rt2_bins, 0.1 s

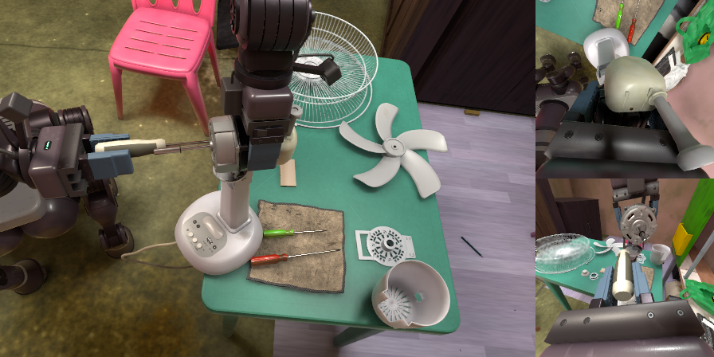R 464 342 1022, 22 97 -5, 95 -20 25, 25. L 532 516 1053, 20 -12 -97, 96 -20 22, 74. Camera 788 368 1447, -42 30 -86, 43 90 10

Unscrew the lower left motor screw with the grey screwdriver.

0 129 128 128 118 84 131 255 128 128 128 128 128 128 79
